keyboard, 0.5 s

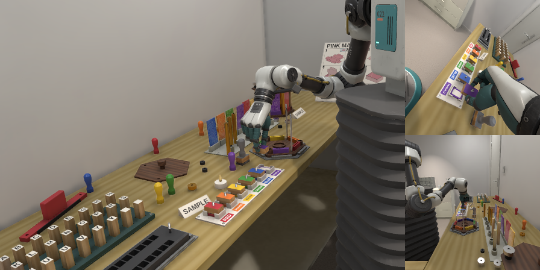R 136 460 1212, -1 100 0, -59 -1 -81, 11, tips 15 29 124, 16 66 125, 7 45 63, -10 42 56, -22 42 51. Base. Camera 546, -3 32 95, 99 10 0

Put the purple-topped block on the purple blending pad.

> d5 f28 s5 q1 x11
